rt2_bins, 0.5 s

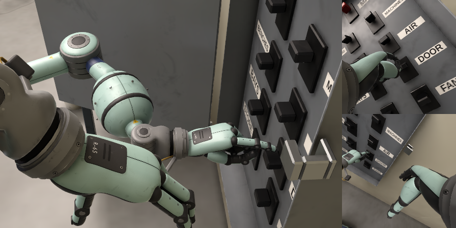R 507 -192 1436, 0 0 -100, 100 0 0, 96, tips 15 -12 123, 21 106 124, 4 106 125, -13 107 122. L 731 85 1197, 76 0 -65, -65 1 -76, 0, tips 33 -78 95, 29 -110 121, 5 -40 64, -10 -37 59. Camera 538 -452 1828, 4 74 -67, 100 -6 0

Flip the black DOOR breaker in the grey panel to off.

0 128 128 128 128 128 128 0 128 128 128 128 128 128 128 128 128 128 128 128 132 128 98 128 128 128 255 128 128 128 128 128 128 128 128 128 128 128 128
